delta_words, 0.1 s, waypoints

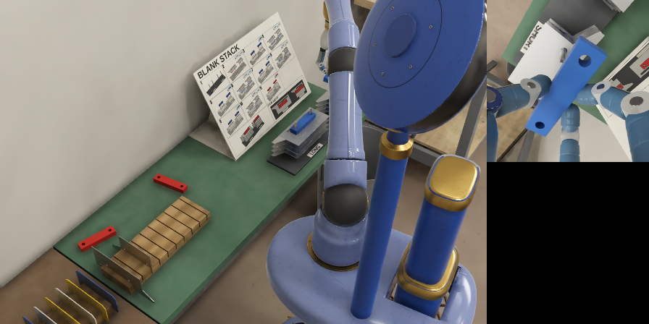R 264 1196 1636, 3 100 0, -86 3 50, 21, tips 0 -25 147, 10 10 144, -12 10 144. Base. Camera 1379, -1 70 72, 100 1 0

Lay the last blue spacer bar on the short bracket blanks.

R right 26 down 27 away 20 cw 7 tipright 1 close 15t500511495i495492496m506493496 B500500500
